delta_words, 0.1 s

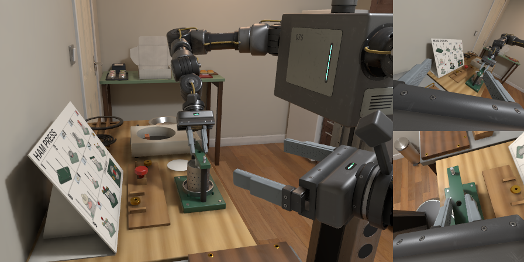R 14 373 863, 13 75 -65, -98 -1 -20, 28. L 104 186 394, -70 7 71, 71 -9 70, 110. Camera 1364, 1 34 94, 100 -2 0

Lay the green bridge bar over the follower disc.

R right 0 tipaway 0 open 12 L right 0
